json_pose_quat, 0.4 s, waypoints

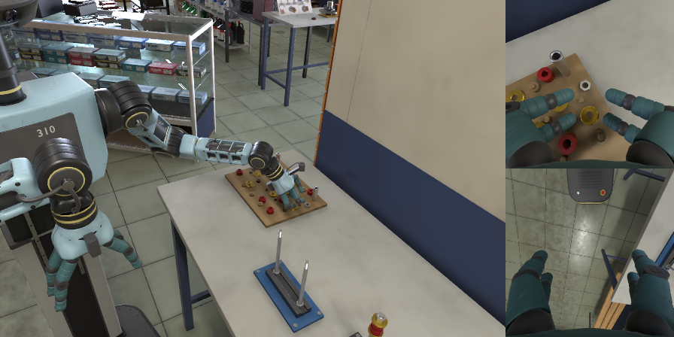R 412 -8 292, 0 0 -100, 0 100 0, 112, tips 19 -66 131, 19 66 131, -19 66 131, -19 -66 131. L 320 661 42, 43 46 -78, 73 -69 0, 35, tips 19 25 110, 19 -25 110, -19 -25 110, -19 25 110. Base. Camera 883 -94 802, -60 57 -57, 67 74 3
{"right": {"position": [0.412, -0.008, 0.292], "rotation": [0.001, 0.000, -1.000, 0.001], "gripper": 0.112, "thumb": [0.019, -0.066, 0.131], "index": [0.019, 0.066, 0.131], "middle": [-0.019, 0.066, 0.131], "ring": [-0.019, -0.066, 0.131]}, "left": {"position": [0.320, 0.661, 0.042], "rotation": [0.132, -0.866, -0.372, -0.307], "gripper": 0.035, "thumb": [0.019, 0.025, 0.110], "index": [0.019, -0.025, 0.110], "middle": [-0.019, -0.025, 0.110], "ring": [-0.019, 0.025, 0.110]}, "base": [0.000, 0.000, 0.000]}

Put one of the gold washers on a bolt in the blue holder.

{"left": {"position": [0.320, 0.660, 0.023], "gripper": 0.034, "thumb": [0.019, 0.025, 0.109]}}
